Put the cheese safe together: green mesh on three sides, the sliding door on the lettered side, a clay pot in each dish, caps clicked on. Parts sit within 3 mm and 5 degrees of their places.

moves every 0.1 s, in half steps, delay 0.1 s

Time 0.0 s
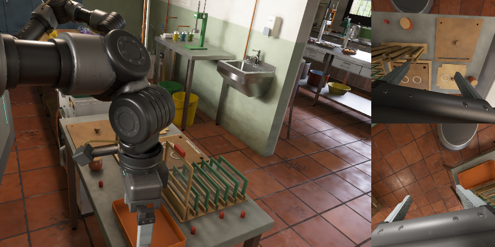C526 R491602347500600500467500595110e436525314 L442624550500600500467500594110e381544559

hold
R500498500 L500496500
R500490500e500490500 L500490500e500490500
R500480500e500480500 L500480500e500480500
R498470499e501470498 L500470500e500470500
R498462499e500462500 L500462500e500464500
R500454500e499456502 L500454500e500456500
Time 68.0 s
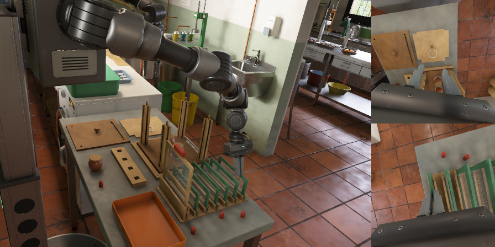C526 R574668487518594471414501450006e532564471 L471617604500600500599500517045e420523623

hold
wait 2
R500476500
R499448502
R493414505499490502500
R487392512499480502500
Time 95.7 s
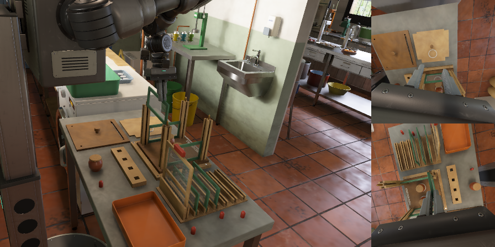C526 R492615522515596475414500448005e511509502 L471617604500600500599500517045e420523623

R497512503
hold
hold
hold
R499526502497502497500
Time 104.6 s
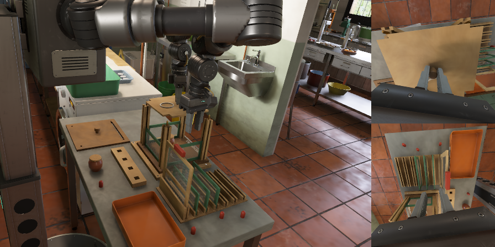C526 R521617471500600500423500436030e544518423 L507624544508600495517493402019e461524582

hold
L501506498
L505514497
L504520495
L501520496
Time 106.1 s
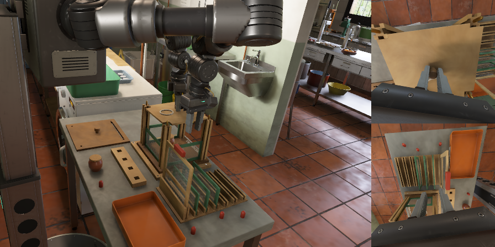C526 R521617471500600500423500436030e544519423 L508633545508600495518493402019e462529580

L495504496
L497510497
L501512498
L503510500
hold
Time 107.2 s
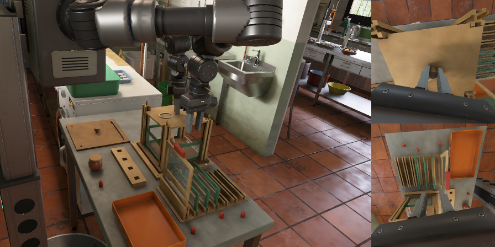C526 R521617471500600500423500436030e544519423 L508636544508600495518494402019e462532580

L501566498509500511500e515562455
L501578498506500508500e510578461
L500572500503498505500e501574472
L499556502e496560483
L499534502
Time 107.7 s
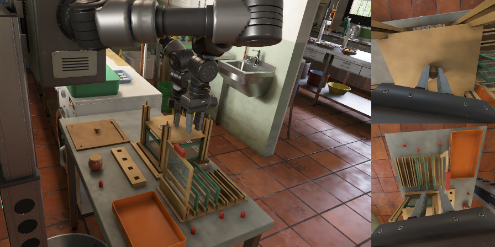C526 R521617471500600500423500436030e544519423 L508652544500600500518500402019e465547570

L498520499
hold
hold
L500500500
hold
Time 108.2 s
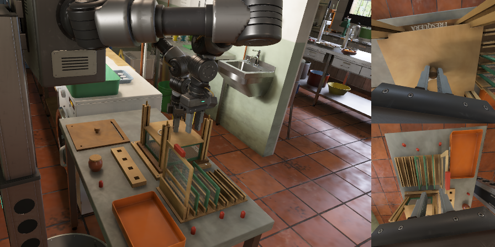C526 R521617471500600500423500436030e544518423 L508657544500600500519500402019e464552569

hold
L500502500500500500514
hold
hold
hold
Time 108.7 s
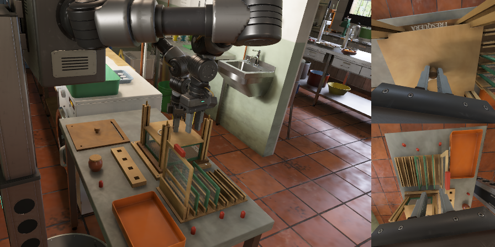C526 R521617471500600500423500436030e544518423 L508657544500600500519500402024e464552569

hold
hold
L497482500
L497454500
L484442491500498500500
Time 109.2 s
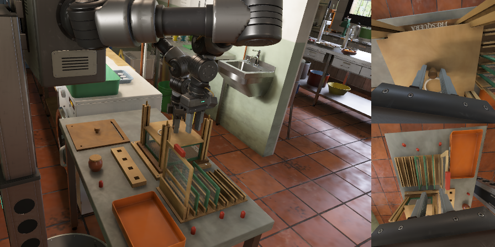C526 R521617471500600500423500436030e544519423 L508656544500600500518500402033e464552569

L454450476499496504500
L419474459499492507540
L394500448498488509540
L380522437496486510540
L375534436497486513540e489542506
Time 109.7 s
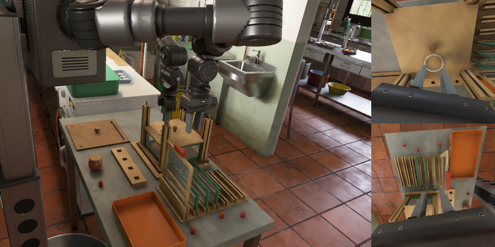C526 R521617471500600500423500436030e544519423 L494647536497600499524500403038e462546576

L377540435497484513527e492550493
L378542436497484513500
L377542435497484513500
L378540436494484513500
L378540436494484510500
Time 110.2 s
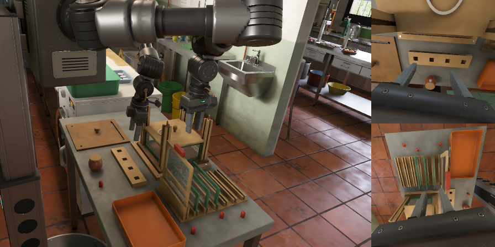C526 R521617471500600500423500436030e544519423 L462657520487599495537501407080e460560575

L380544437494486510500
L391546442495488509500e478570465
L410546451496492507500
L440538469499494504500
L471526485
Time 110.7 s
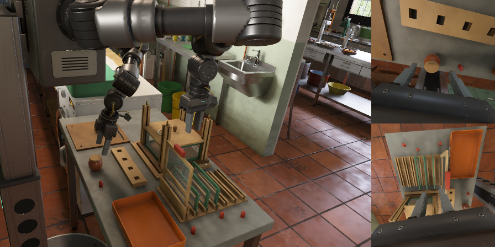C526 R521617471500600500423500436030e544518423 L433669505480597489548500412080e454579568

L493514496
hold
hold
hold
L500516500e483520507
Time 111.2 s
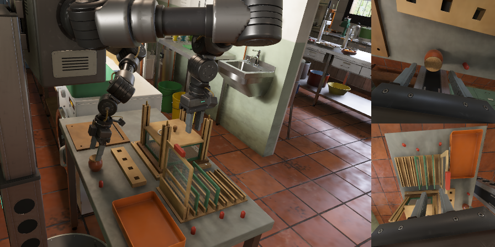C526 R521617471500600500423500436030e544519423 L430672503479597489549500413080e452583567

L500536503e468540509
L500552503e466544505
L499558504
L500548503
L500534503500500500460
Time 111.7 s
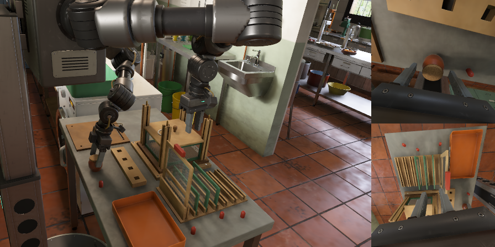C526 R521617471500600500423500436030e544519423 L430680503479597489549500413080e446591567

L501518498500500500460
L500508500500500500460
L500502500498500499460
L500500500498500499460
L500500500500500500490
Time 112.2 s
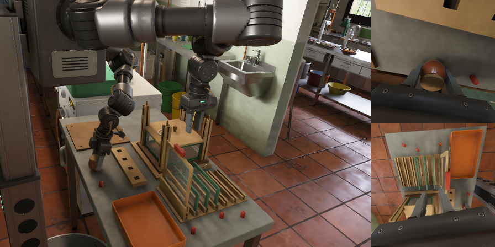C526 R521617471500600500423500436030e544519423 L430687503479597488549500413055e444593567

L500500500500500500490
L500500500500500500490
hold
hold
hold
L510472506
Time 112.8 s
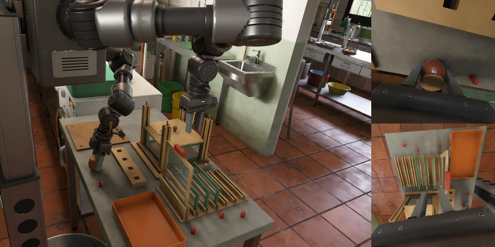C526 R521617471500600500423500436030e544519423 L430687503479597488549500413055e444593567

L526442512
L553416528
L575406539
L590402546
L594406548500498500500
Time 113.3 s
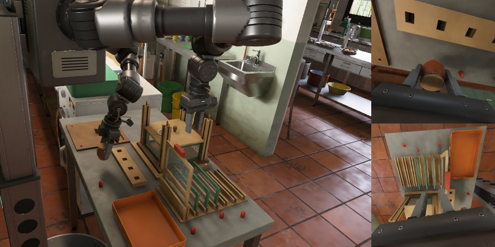C526 R521617471500600500423500436030e544519423 L440671508479597488549500413055e450582573

L598414552e530408532
L603424553
L610436556
L616450559e525420498
L620468563500498500500e526428486
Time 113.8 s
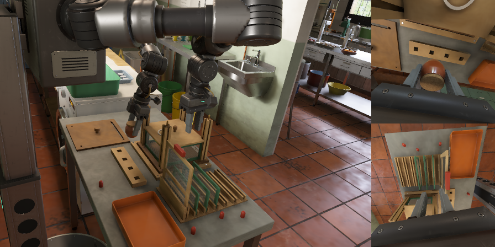C526 R521617471500600500423500436030e544519423 L466650522479597488549500413055e458559580

L622482561e526450470
L604500554
L585510545
L549516527
L518514510
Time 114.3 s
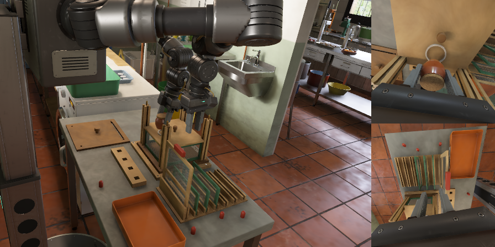C526 R521617471500600500423500436030e544518423 L494647536479597487550500414055e463549573

hold
hold
L498500499
hold
hold
